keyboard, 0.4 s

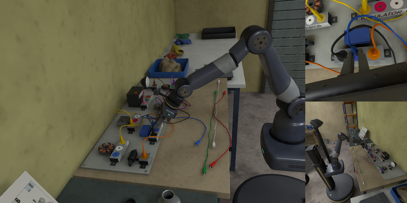R -51 629 963, -59 80 3, 7 1 100, 12. Base. Camera 684, -5 46 88, 99 11 0

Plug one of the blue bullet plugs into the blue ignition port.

> d1 f8 x12
